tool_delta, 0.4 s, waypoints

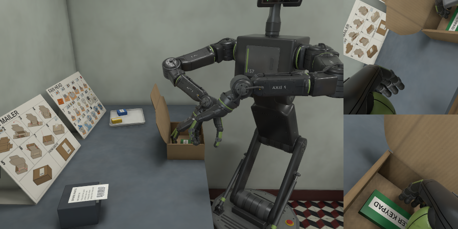R 52 576 1102, 1 100 0, -100 1 5, 71, tips 15 4 124, 21 90 125, 4 90 125, -13 91 122, -27 90 109. L 112 422 819, -8 96 -27, 90 -5 -43, 50, tips 15 -14 124, 21 -79 125, 4 -79 125, -12 -80 121, -27 -82 109. Base. Camera 605, -1 36 93, 100 2 0

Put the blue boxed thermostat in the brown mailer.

R496486431502500501500t500500500i500501500m500500500r500500500l499503499 L500500500500500500499t500500500i500500500m500500500 B500500500
